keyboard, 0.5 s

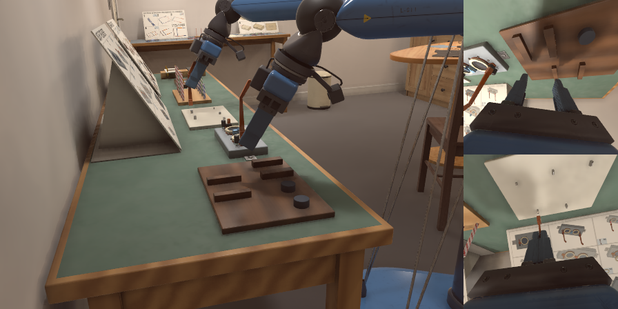R -122 204 1149, -51 85 -11, 22 0 -98, 4. L 26 218 685, -49 87 10, -21 0 -98, 52. Base. Camera 302, -1 35 94, 100 4 0

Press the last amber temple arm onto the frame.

R> d37 r28 s71 x4
